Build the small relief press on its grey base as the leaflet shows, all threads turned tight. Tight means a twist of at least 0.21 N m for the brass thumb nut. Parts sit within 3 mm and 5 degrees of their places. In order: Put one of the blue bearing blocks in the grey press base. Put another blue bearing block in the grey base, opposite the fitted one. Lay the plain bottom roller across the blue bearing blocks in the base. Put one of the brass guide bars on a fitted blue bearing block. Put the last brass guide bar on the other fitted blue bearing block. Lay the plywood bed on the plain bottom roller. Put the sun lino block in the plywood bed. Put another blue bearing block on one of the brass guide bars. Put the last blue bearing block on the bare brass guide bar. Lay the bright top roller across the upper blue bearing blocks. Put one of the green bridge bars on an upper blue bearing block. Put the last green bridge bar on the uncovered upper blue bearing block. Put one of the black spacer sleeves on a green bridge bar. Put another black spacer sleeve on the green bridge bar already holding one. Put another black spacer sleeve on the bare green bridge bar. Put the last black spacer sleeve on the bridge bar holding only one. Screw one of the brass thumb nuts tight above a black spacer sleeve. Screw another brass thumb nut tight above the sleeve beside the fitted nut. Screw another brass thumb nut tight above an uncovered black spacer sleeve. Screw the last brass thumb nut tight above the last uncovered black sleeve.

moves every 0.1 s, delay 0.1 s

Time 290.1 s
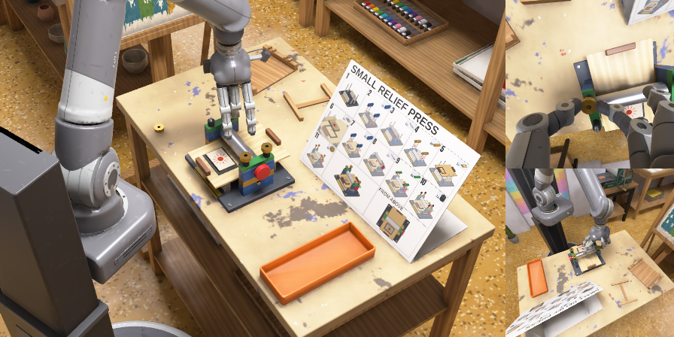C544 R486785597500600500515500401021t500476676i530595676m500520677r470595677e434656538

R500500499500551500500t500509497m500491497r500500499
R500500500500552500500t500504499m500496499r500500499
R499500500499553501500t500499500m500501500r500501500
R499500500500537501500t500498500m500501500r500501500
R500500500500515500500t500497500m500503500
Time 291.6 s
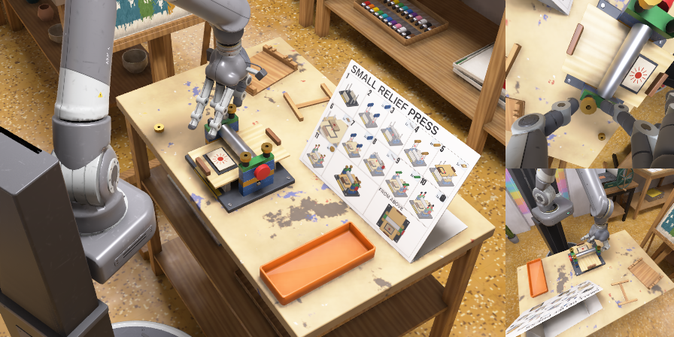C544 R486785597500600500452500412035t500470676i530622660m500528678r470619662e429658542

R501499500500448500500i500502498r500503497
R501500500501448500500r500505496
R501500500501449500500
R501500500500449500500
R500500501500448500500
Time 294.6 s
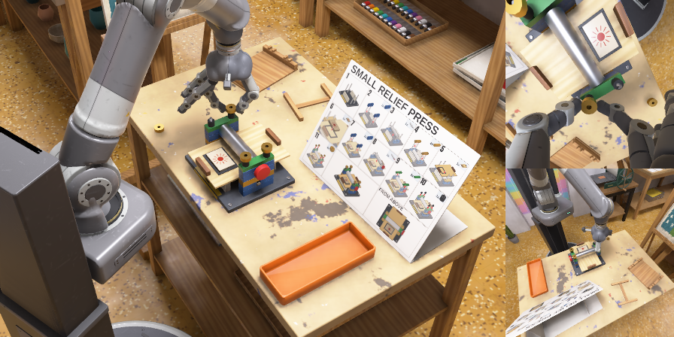C544 R486785597500600500402500517022t500475675i530619662m500520677r470619662e457658523

R500499501500552500500i500492506r500492506
R500500501500552500500i500492505m500488496r500492506
R501500501500552500500i500492505r500492505
R501499501500552500500i500492505
R501499501500552500500i500492505r500497502
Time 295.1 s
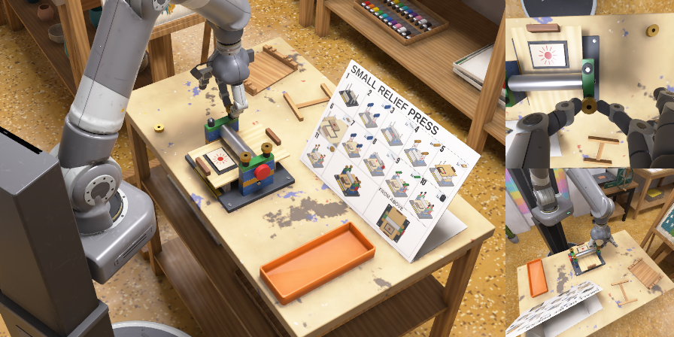C544 R486785598500600500473500596021t500476675i530606671m500520677r470606671e450656528

R501500500500551500500i500492505r500496502
R501500500500551500500i500493503r500495503
R501499500500552500500r500497502
R501499500500552500500r500497501
R501500500500552500500t500510497i500498501r500499500
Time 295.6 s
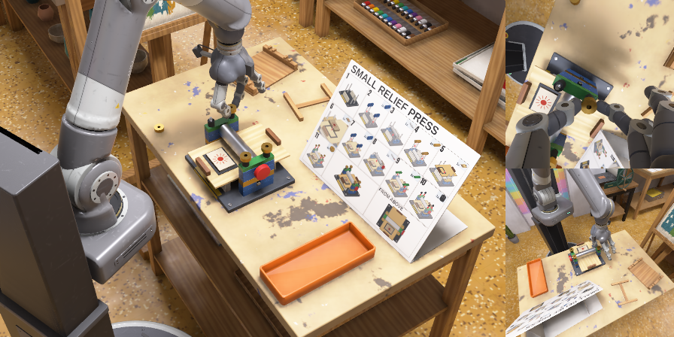C544 R487785598500600500560500580021t500475675i530597675m500520677r470603673e446656531

R501500499500551500500
R501500499500551500500i500498501r500497501
R501500499500552500500
R501500499500552499500r500495502
R501500499500552499500
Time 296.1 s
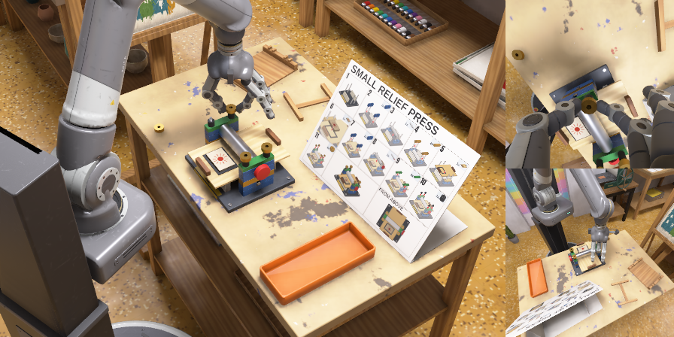C544 R487786597500600500598500482021t500475676i530595676m500520677r470598675e440656535

R500500499500552500500
R500500499500551500500
R500500499500551500500
R500500499500552500500t500509497m500490497r500499501
R500500499500552500500
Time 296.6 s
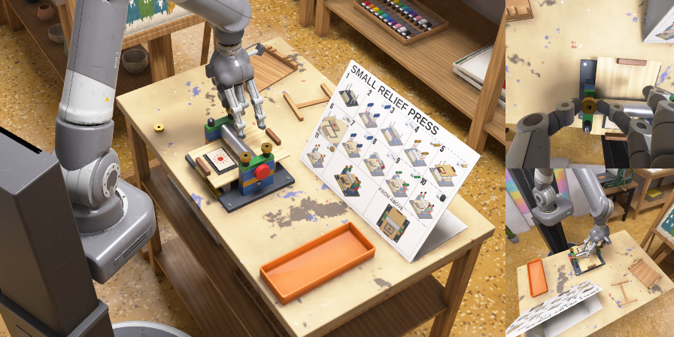C544 R487786597500600500536500407021t500476676i530594676m500520677r470596676e435656538

R500500499500552500500
R499500499500551500500e492501506
R499500499499551500500t500506498m500493498
R499500500500553500500t500502499m500498499
R499500500500549500500t500499500m500501500
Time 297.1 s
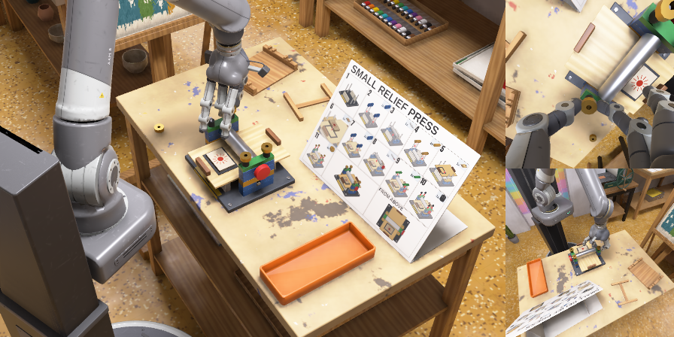C544 R486786597500600500440500420022t500475676i530594676m500521677r470595677e429657542

R500500500500529500500t500497500m500502500
R500500500t500497500m500503500
Rt500495500i500502499m500505500r500502499
Rt500496500i500515492m500506500r500516491
Ri500517491r500521488
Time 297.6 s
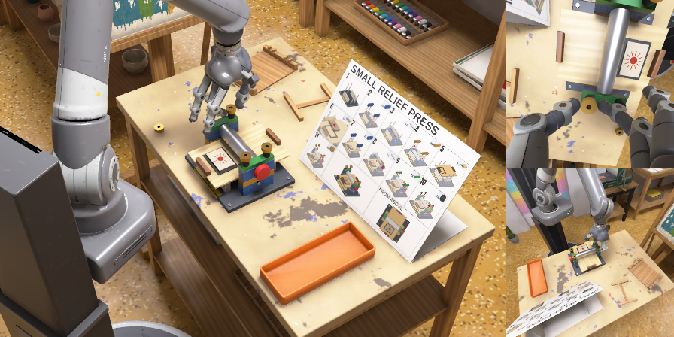C544 R486786597500600500421500438032t500470676i530598675m500526678r470598675e427658544

Ri500517490r500522486
R500500499500498500500i500516489r500514490
R500500499500492500500i500513490r500507494
R501500500500474500500i500510492r500505496
R501500500500457500500r500505496
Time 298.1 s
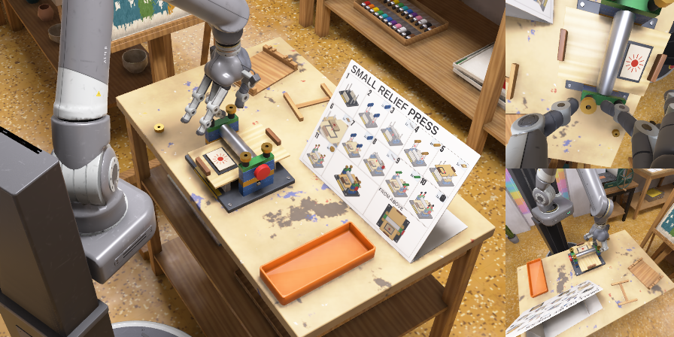C544 R486786597500600500435500424036t500469676i530622659m500528678r470620662e428658543

R501500500500450500500
R501499499500448500500
R501499500500448500500i500501499
R501500500500448500500
R501500500500448500500
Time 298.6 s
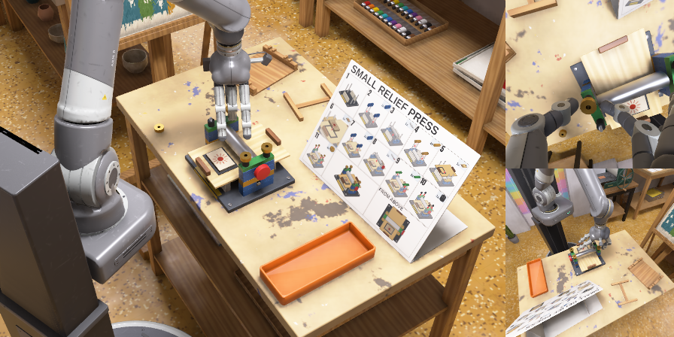C544 R487786597500600500530500404036t500469676i530624657m500528678r470624657e434656538

R500500500500449500500
R500499501500449500500
R501500501500449501500
R501500501500449501500
R501500500500448500500
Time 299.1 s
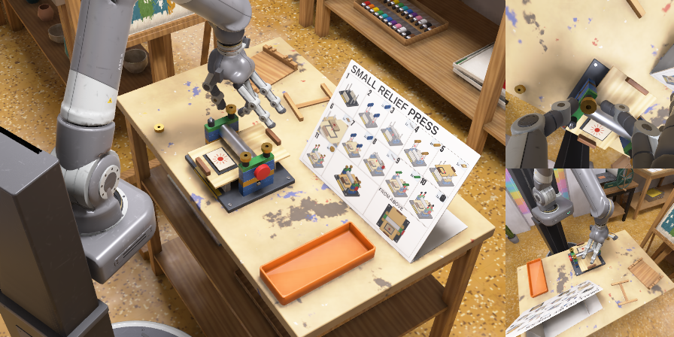C544 R487786597500600500593500464036t500469676i530625657m500528678r470625657e439656536

R500499500500448500500
R499500501500449500500
R500500501500449500500
R500500500500448500500
R499500500500448500500
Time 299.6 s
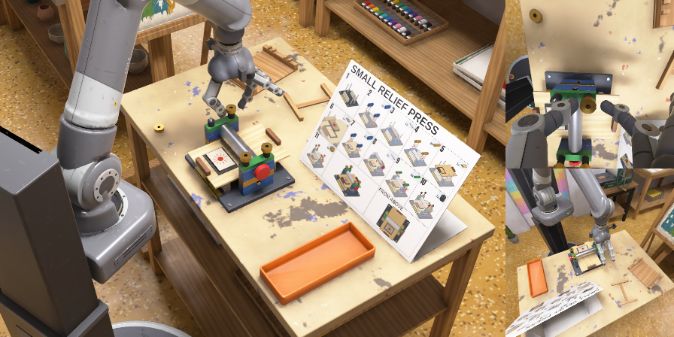C544 R487786598500600500572500569036t500469676i530625657m500528678r470625657e445656532

R499500500500449500500
R499500500500449500500
R499500500500449500500
R499500500500449500500
R500500500500448500500e513502493
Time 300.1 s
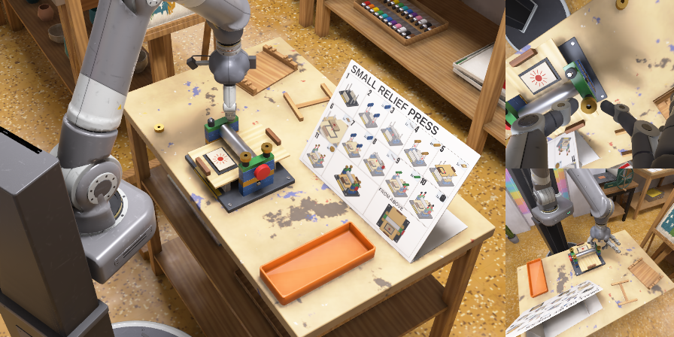C544 R486786598500600500490500600036t500469676i530625657m500528678r470625657e448656529

R500500500499448500500
R500500499500449500500
R499500499500449500500t500504500m500497500
R499500499500449500500t500511500m500489500
R500500499500449500500t500505499i500498502m500492498r500498502
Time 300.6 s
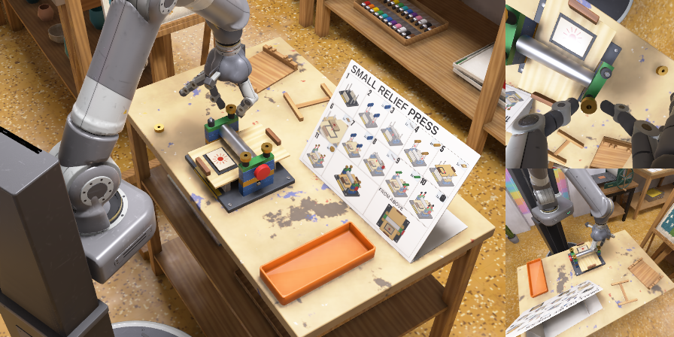C544 R486786597500600500406500535030t500472676i530625657m500525678r470625657e455657524

R500500499500448500500t500500501i500501500m500496500r500500499
R500500500500450500500t500503499m500497499
R500500500500467500500t500512496i500496503m500485495r500498502
R500500500500488500500t500521492i500493506m500472488r500496503
Rt500524490i500491508m500467485r500494505
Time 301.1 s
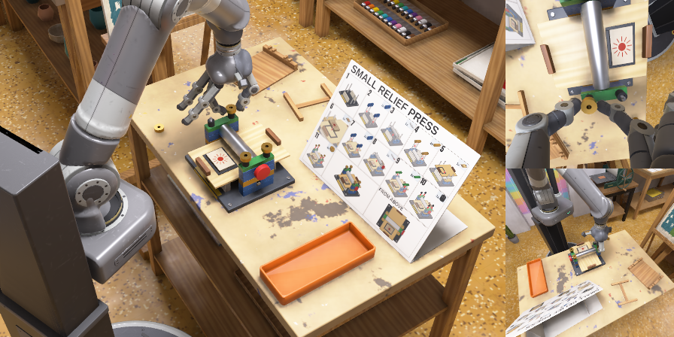C544 R486786597500600500406500465022t500475676i530619662m500521677r470620661e460658522

Ri500493505m500468485r500491507
R500500500500502500500i500494504r500492506
R500500500500518500500i500495504r500493505
R500500501500539500500i500492505r500495503
R500500501500550500500r500495503
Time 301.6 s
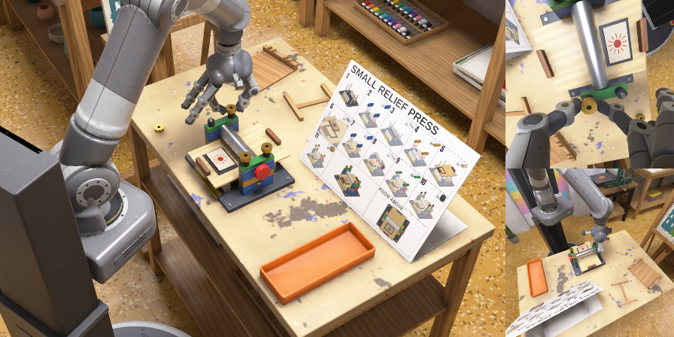C544 R486786597500600500400500495021t500476675i530609669m500520677r470610669e458658523

R500499501500552500500t500522491i500496503r500495503
R500499501500552500500i500496502r500494503
R500500501500552500500
R500500501500552500500i500502499r500495502
R501499501500551500500r500495502
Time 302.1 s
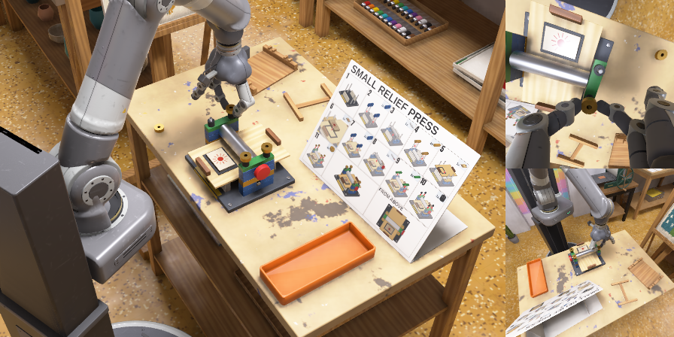C544 R486786598500600500436500577021t500476675i530599676m500520677r470602673e453657526

R501499501500551500500r500495503
R501500501500551500500r500495502
R501500501500552500500
R501499500500552500500
R501499500500551500500
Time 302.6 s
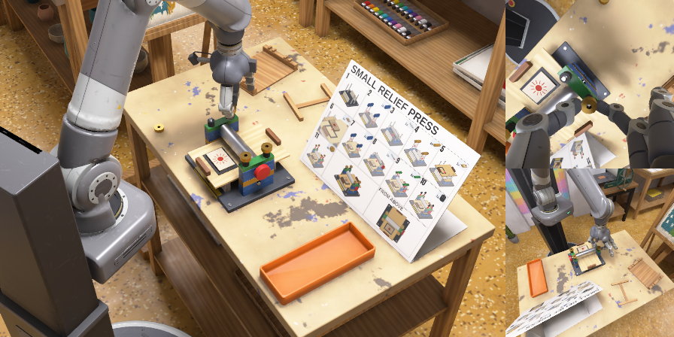C544 R487786598500600500540500592020t500476675i530606672m500519677r470595676e447656530

R501500500500551500500
R501500500500552500500
R501499500499552500500
R501499500499552500500
R501500500500551500500
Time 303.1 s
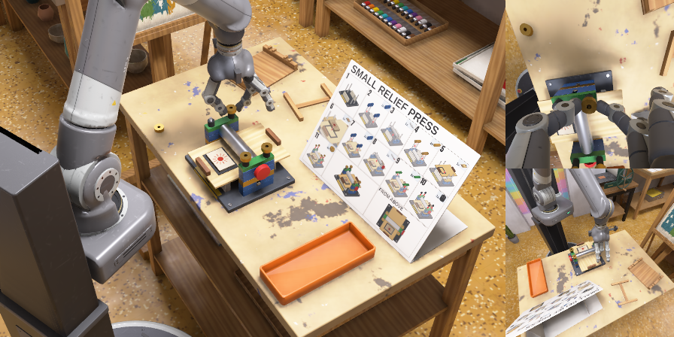C544 R487786597500600500599500514020t500476675i530606672m500519677r470595676e442656534

R501500499500544500500
R501499499500536500500
R501499499500532500500
R501500499500531500500
R500500499500531500500
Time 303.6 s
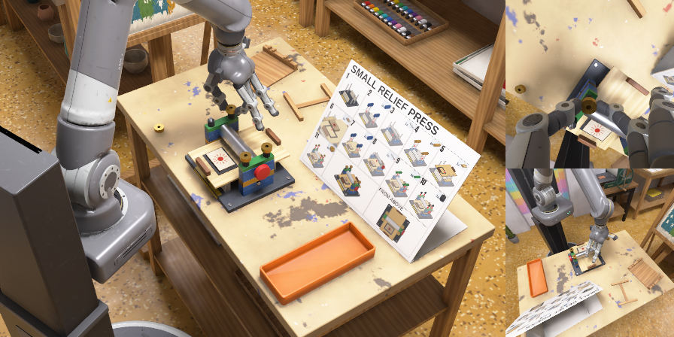C544 R487786597500600500584500445020t500476675i530606672m500519677r470595676e438656536

R500499499500531500500
R500499499500531500500e496500501
R500500499500532500500
R500500499500532500500
R500500499499531500500
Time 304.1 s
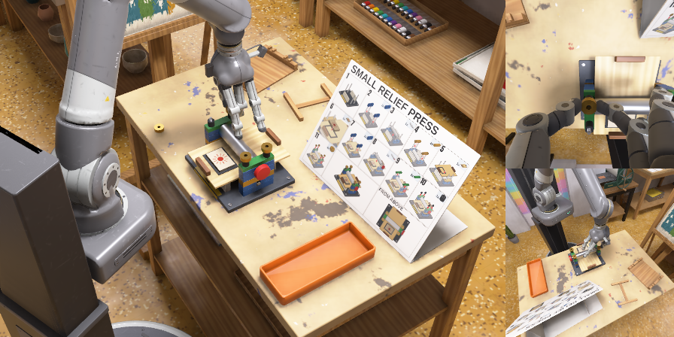C544 R487786597500600500537500407020t500476675i530606672m500519677r470595676e435656538

R500500499499532500500
R500500499500532500500
R499500499500532500500
R500500499500532500500
R500500499500525500500
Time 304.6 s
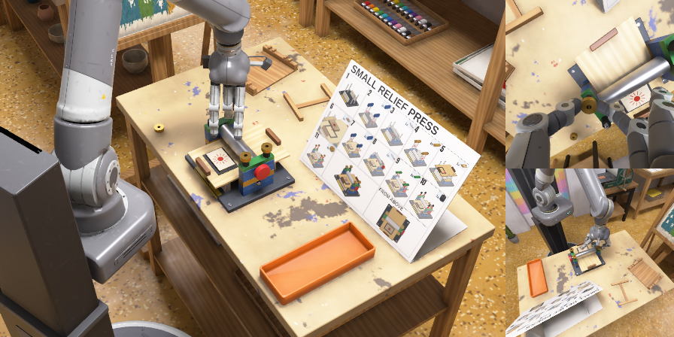C544 R487786597500600500478500402021t500476675i530606672m500520677r470595676e431657541

R499500499500516500500
R497500500500512500500
R496500501500511500500
R496500501500510501500
R496500502500510501500
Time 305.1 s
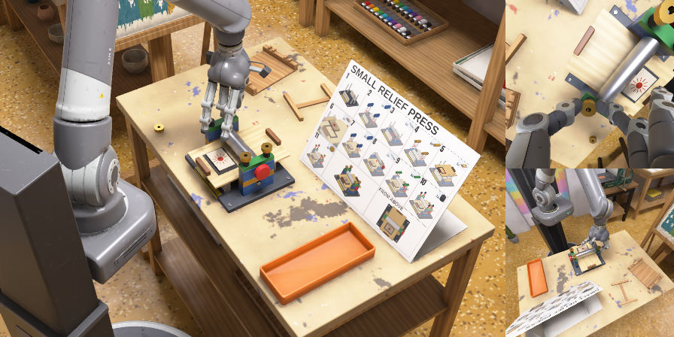C544 R487786596500600500456500410019t500476675i530606672m500519677r470595676e430657542

R496500502500507500500
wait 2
Rt500519493m500475489
Rt500508497i500501500m500489496
Rt500499500m500501500
Rt500498500m500502500
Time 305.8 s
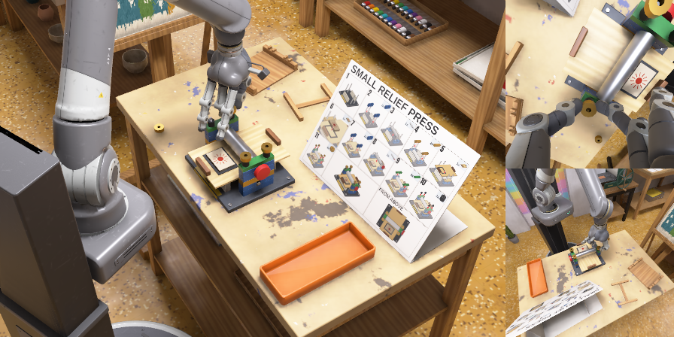C544 R487786596501600500449500414020t500476675i530606672m500520677r470595676e429658542

Rt500497500i500500501m500502500
R497498501t500496500i500498502m500503500
R498487500t500495500i500507495m500506500r500512494
R497475501500498500500t500495500i500508494r500517491
R486470505500489500500t500498500i500515489r500517490
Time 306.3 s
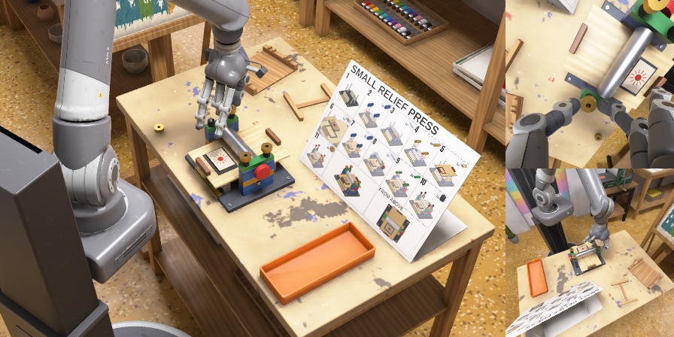C544 R486782597500600500449500414031t500471675i530607671m500525677r470600674e428656539

R474472509500478501500i500514489m500503501r500516489
R469483511500467500500i500511491r500513490
R470495511500460500500r500510492
R471504510500457500500i500503497r500507495
R472507511500456500500
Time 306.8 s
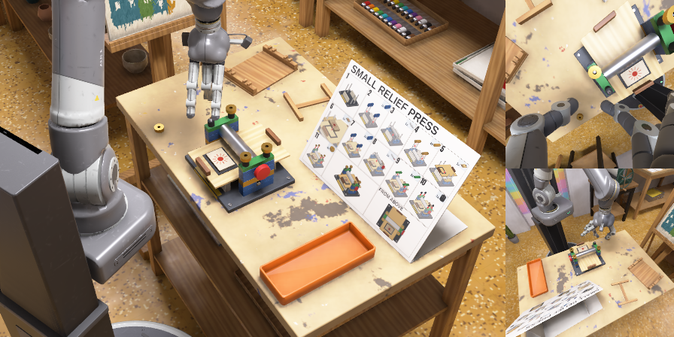C544 R473772601500600500495500400037t500469675i530623659m500529678r470620660e425652532

R471508510500457501500
R471510509500457501500
R473511509500457500500
R474512509500457500500
R474514510500457500500
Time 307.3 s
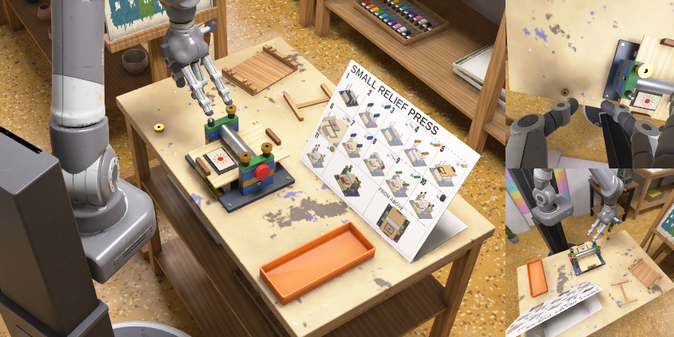C544 R457777607500600500572500431037t500469675i530624657m500529678r470625657e424652533

R475516509500457500500
R476518508500457501500
R477520507500457501500
R480522507501457500500
R482524506501457500500
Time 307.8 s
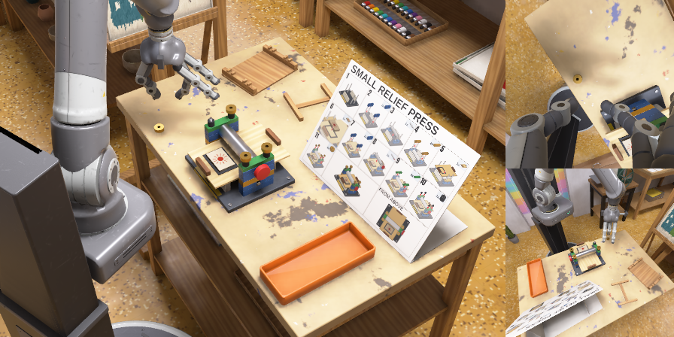C544 R442788612500600500598500517037t500469675i530624657m500529678r470625657e425656540

R485527505500459501500
R489529504500463501500
R494528502500475500500
R497524500501487500500
R498513500
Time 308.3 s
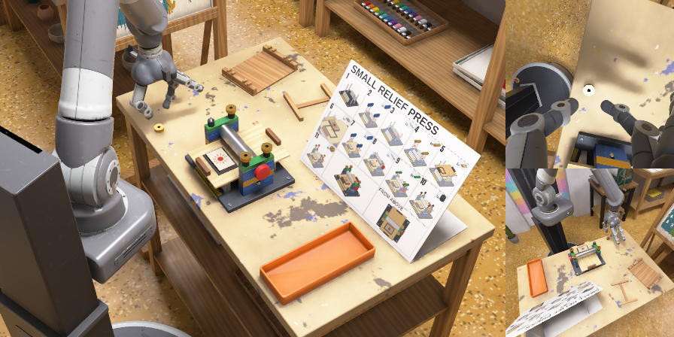C544 R436803615500600499568501574037t500469675i530624657m500529678r470624657e429662549

R500503500
R501499500500500500500
hold
R500500500
hold
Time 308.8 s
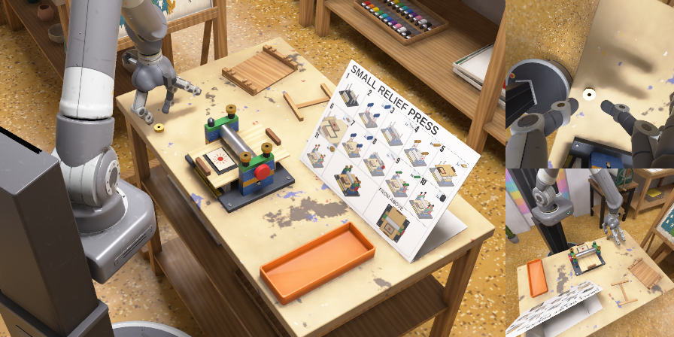C544 R436805615500600500566500575037t500469675i530624657m500529678r470624657e429662550

R500501500500497500500
R500502500500492500500
R500503500500489500500
R500503500500487500500
R500504500500485500500
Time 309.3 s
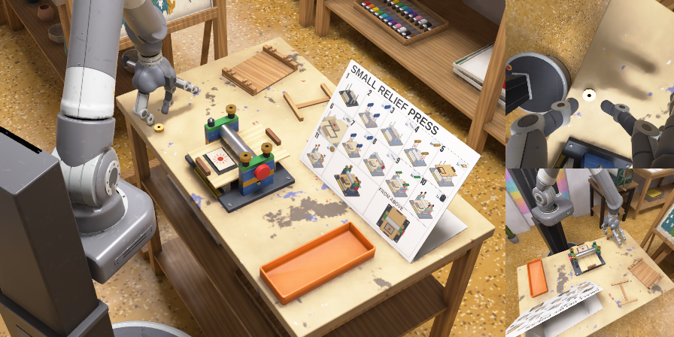C544 R436807615500600500555500583037t500469675i530624657m500529678r470624657e430663550

R500505500500484500500
R500506500500485500500
R500508500500485500500
R500512501500488500500
R500515501501492500500
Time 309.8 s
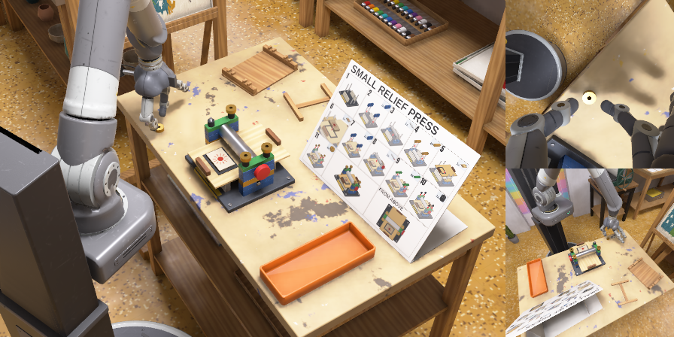C544 R436811615500600500527500596037t500469675i530624657m500529678r470624657e434665553

R500515500501496500500
R500512499500499500500t500503500m500496500
R500507500t500511500m500489500
Rt500502500i500499501m500496499
Ri500501500m500497500
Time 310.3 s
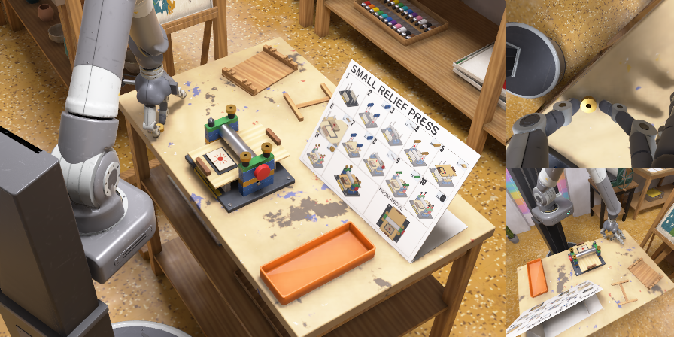C544 R436817615500600500523500597026t500474676i530624657m500523678r470624657e435668556

Rt500501500i500500501m500496499
Rt500506498i500495504m500490497r500498502
Rt500510497i500493506m500485495r500493506
R500498499t500510497i500492506m500486495r500492507
R501489499i500492506r500491507
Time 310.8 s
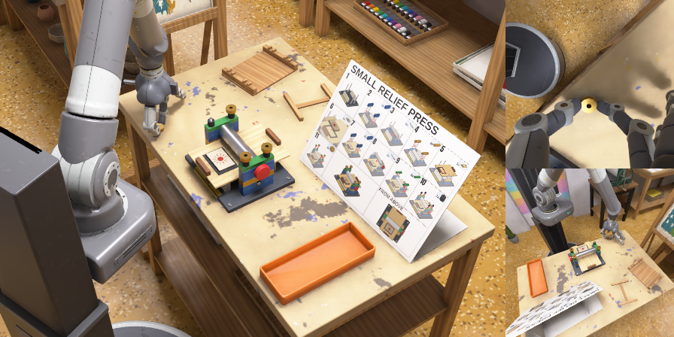C544 R436816615500600500523500597023t500475675i530619662m500521678r470619662e435668556

R504478498500497500500i500492506r500492506
R511470493500485500500i500492505r500492506
R518468487500473500500i500492505r500492505
R521472485500465500500i500492505r500493504
R522476485499461500500i500492505r500497502
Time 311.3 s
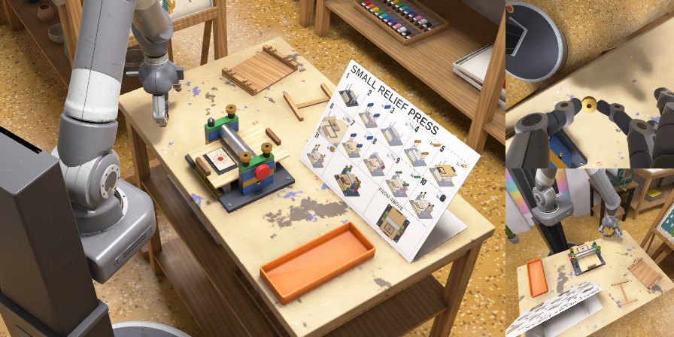C544 R443801610500600501486499599023t500475675i530607670m500521678r470607671e439660543

R522477486499459500500i500492505r500495503
R522477486499459500500i500492504r500494503
R522477485499460500500r500497502
R520478486499461500500r500497501
R520479487499462500500i500497501r500497501
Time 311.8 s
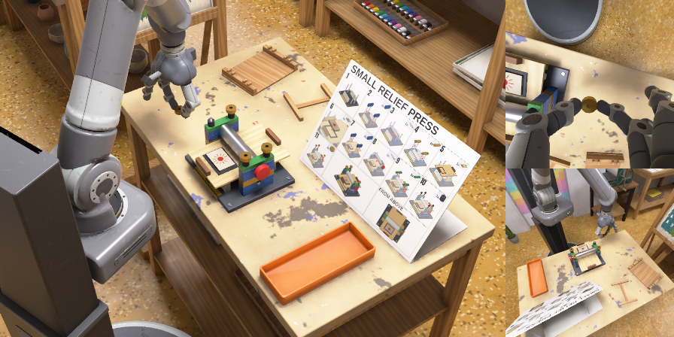C544 R454789602500600500420500560023t500475675i530597675m500521678r470602673e444654528

R521480486499463500500r500498501
R521481486500463500500r500497501
R521481486500463500500r500496501
R523484485499463500500r500497501
R526489484499464500500r500497501e506498484
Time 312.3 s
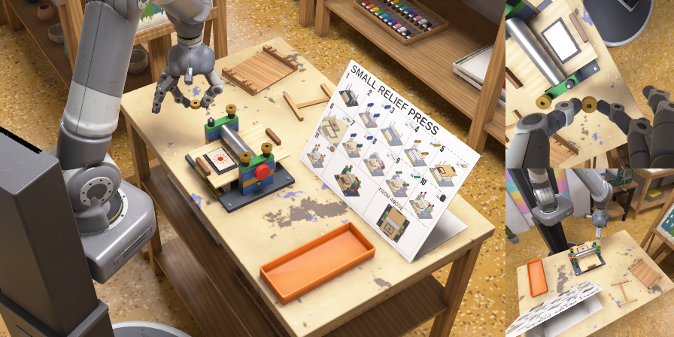C544 R466778594500600500400500491023t500475675i530595676m500521678r470596675e444651517

R522498485500471500500e509500488
R514510490500483500500e510503497
R506513496500493500500
R502507500
hold
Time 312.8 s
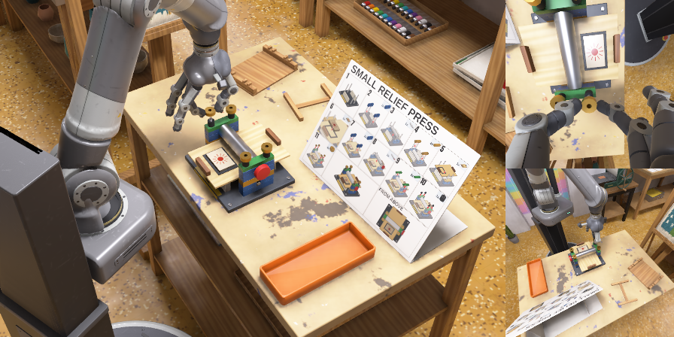C544 R473781590499600500408499462023t500475675i530595676m500521678r470595676e449652515

R500499499500500499500
hold
hold
R500504500500500501500
R500508500
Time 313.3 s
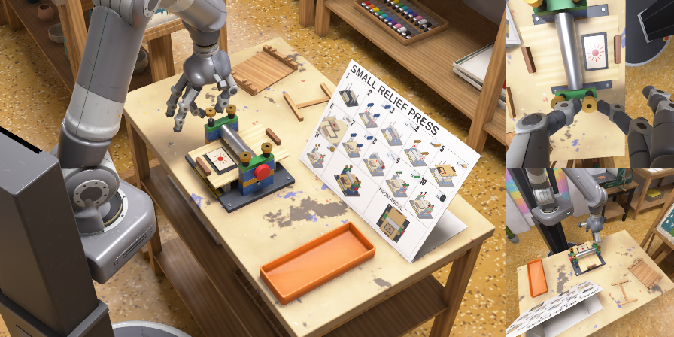C544 R473781589500600500408500462023t500475675i530595676m500521678r470595676e448652515

R500508500500500501500
R500507500500501501500
R500504500500506500500
R500501500500514500500
R500502500500530500500
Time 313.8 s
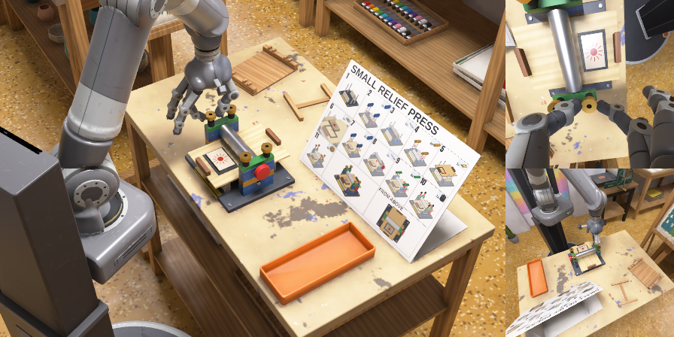C544 R473784589499600500404499472022t500475675i530595676m500521677r470595676e450653516

R500502500500544500500
R500501500500550500500
R500501500500552500500
R500501500500552500500
R500501500500551501500
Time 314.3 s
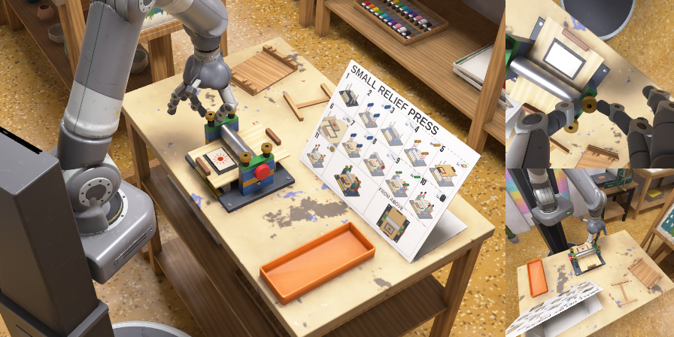C544 R474784590500600501415499552022t500475675i530595676m500521677r470595676e446652518

R500501500500550501500
R501501501500550500500
R501501500500550500500
R500501500500549500500
R500501500500549500500
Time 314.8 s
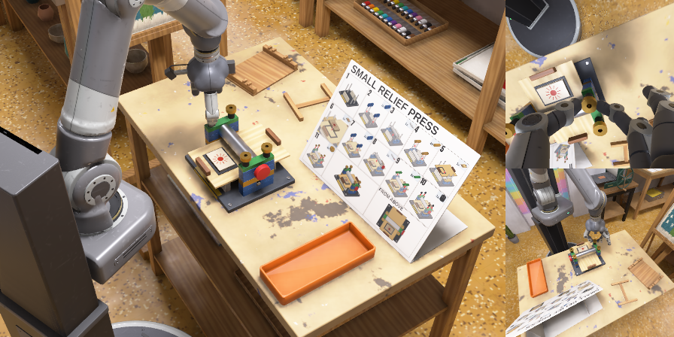C544 R474784590500600501504499600022t500475675i530595676m500520677r470595676e441651521

R500501500500549500500
R500501500500549500500
R501501500500549500500
R501501500500549500500
R501501500500549500500
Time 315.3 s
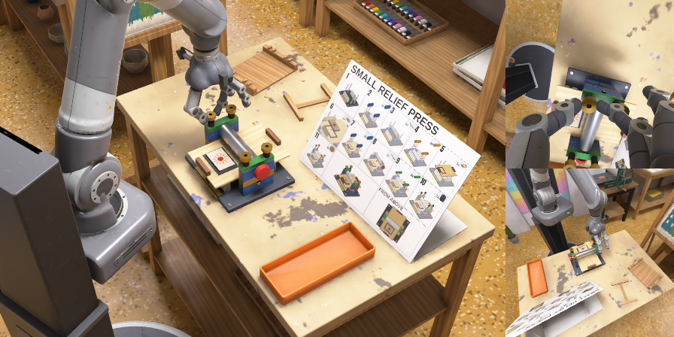C544 R474784590501600500584499555022t500475675i530595676m500520677r470595676e438651523

R501501500500549500500
R501501500500549500500
R501501500500551500500
R500500500500552500500
R500500500500551499500
